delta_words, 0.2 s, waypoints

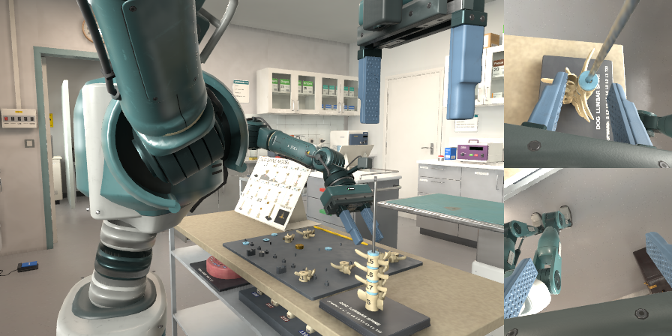R 156 -22 354, 0 100 0, 31 0 -95, 110. L 239 217 714, 25 70 -66, -93 0 -36, 41. Base. Camera 1233, 0 10 100, 100 1 0

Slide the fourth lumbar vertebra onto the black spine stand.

R right 0 L left 17 down 1 away 136 ccw 21 open 2 B500500500
